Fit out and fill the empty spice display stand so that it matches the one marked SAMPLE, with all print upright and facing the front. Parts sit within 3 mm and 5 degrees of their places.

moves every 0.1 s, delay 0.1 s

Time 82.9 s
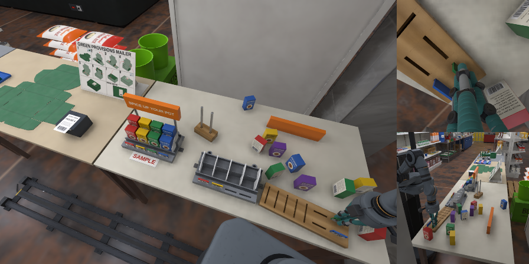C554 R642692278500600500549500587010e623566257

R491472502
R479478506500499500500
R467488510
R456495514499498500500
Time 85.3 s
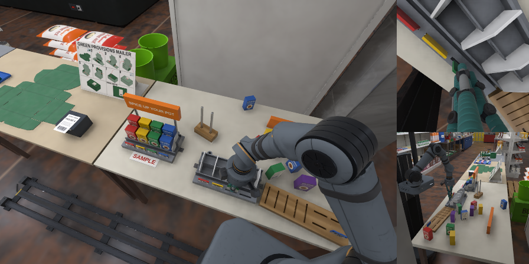C554 R538689311501600499535500594010e556567284

R500502500
hold
hold
hold
R500501500500501500500
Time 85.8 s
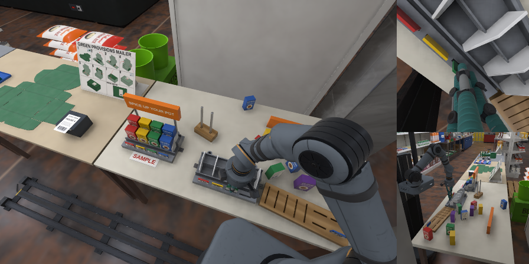C554 R538690311500600500534500594010e556567284

R500502500
R500504500
R500506500
R500506500
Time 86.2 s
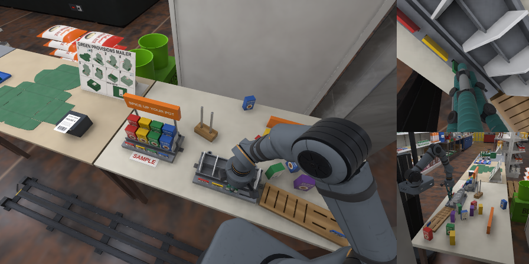C554 R538691311500600500535500594010e556568285

R500505500
R500505500
R500506500
R500505500
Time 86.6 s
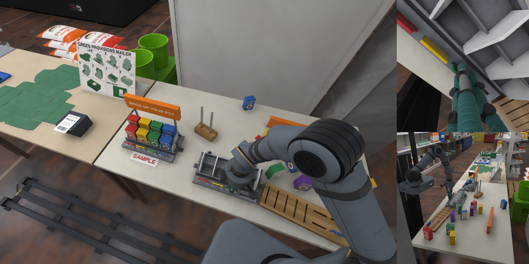C554 R538693311500600500535500594010e555570286

hold
R500500500
hold
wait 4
R500500500500500500514
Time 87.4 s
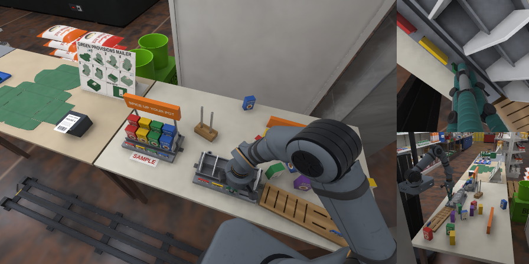C554 R538694311500600500535500594010e555570286

hold
hold
hold
hold
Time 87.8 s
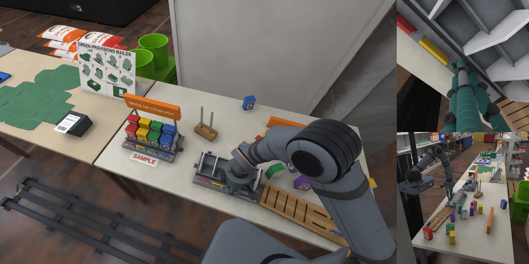C554 R538694311500600500535500594024e555570286

hold
R499492500
R500484500
R502480499
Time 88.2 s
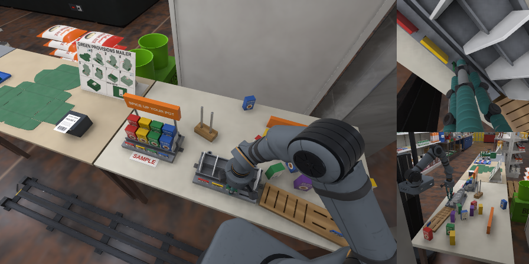C554 R538691311500600500535500594024e556567285

R505481498500500500504
R512488495500501500500
R520496492
R531500487499501500500
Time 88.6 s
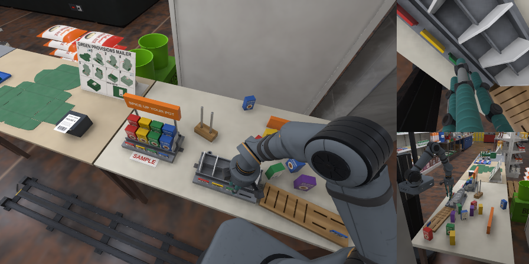C554 R543685309500600500536500593028e561563281

R540500483499502500500
R547500480500502500500
R549500479500502500500
R551501478500503499500
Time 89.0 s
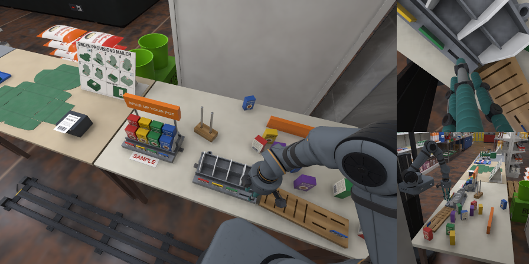C554 R562685300499600500538500592028e572559276

R551501478e529496484
R550501478499502500500e532496484
R551501478499503500500
R551501479
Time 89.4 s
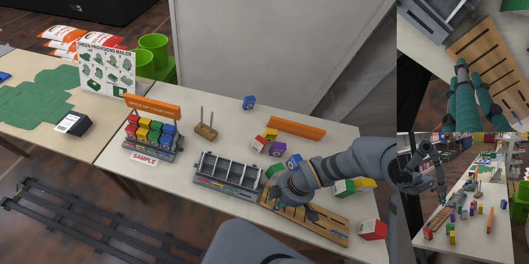C554 R583685290499600500542500591028e585557269

R551501479500502499500e531501481
R551501478500502499500e531503477
R551501478500503499500
R551502479
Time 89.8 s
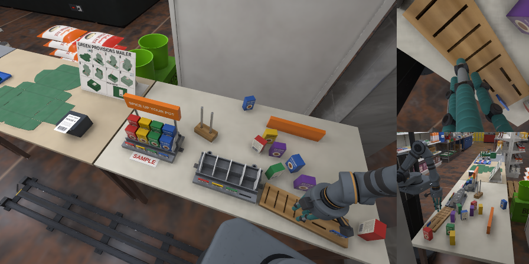C554 R605686281499600500545500589028e600558261

R551502480500502499500
R550501479500502499500
R546501480499502498500
R540502484499502498500
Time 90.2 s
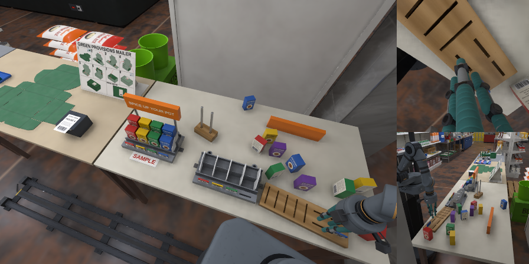C554 R625687271499600500547500588028e613559253

R532503488
R523503492500501499500
R514503495
R506502498
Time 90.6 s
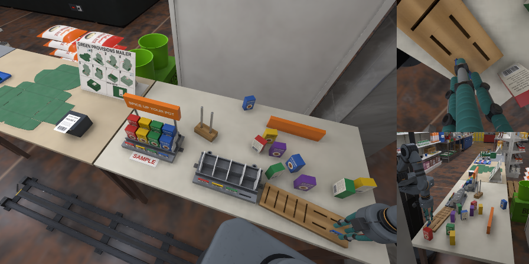C554 R635688267499600500549500587028e619561249

hold
hold
R500500500
R500501500
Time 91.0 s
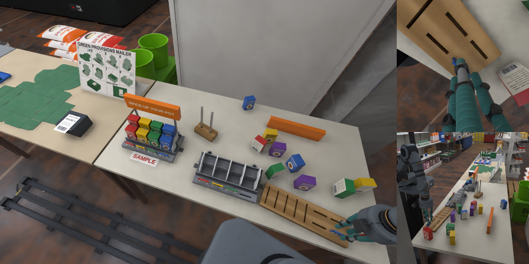C554 R636688266500600500549500587028e619561249

R500507500
R500514500
R500516501
R500514500500500500480
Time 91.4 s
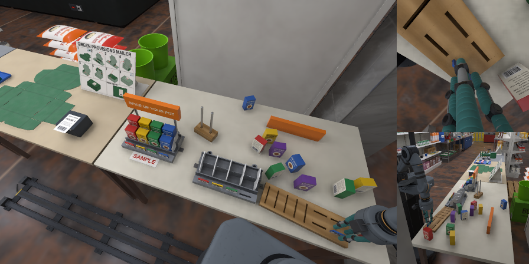C554 R636693266500600500549500587028e622564252

R500509500
hold
R500501500
R500500500
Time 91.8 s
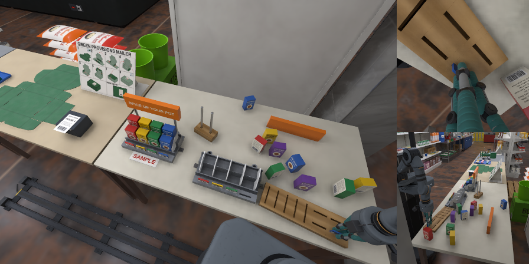C554 R636695267500600500549500587011e623566253

hold
hold
R500492500500500500497
R499482500
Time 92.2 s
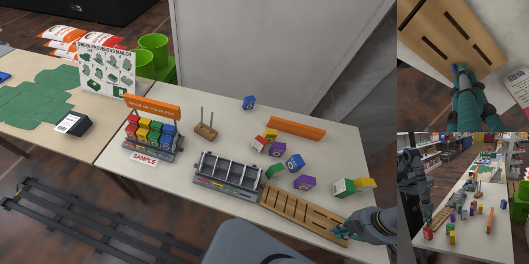C554 R636694266500600500549500587010e622565252

R496475502
R491473504
R478481510500499500500
R466492515500498500500
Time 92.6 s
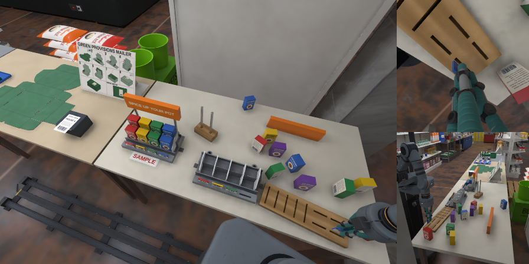C554 R631684269500600501548499588010e615557250

R455499520499497501500
R450500523499497501500
R448501523e468498521
R447501522500498501500e467501517
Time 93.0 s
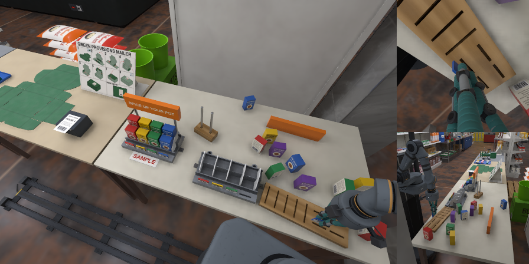C554 R611684278501600500545500589010e603555258

R447501523501497501500e468500519
R447501523501497501500e468501521
R448502524500497501500e468502519
R448501523500497501500e468504517
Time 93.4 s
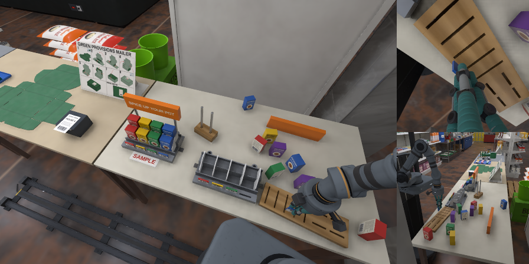C554 R589684288501600500541500591010e588556267

R447501523500497501500e468506516
R447502523500497501500
R449502523
R452502521500498502500
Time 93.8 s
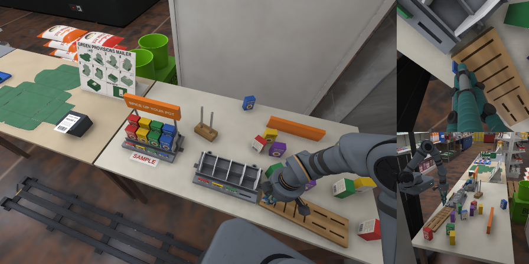C554 R567685299501600500538500593010e575559274

R459504518500498502500
R469506514501498501500
R482509509
R492510504
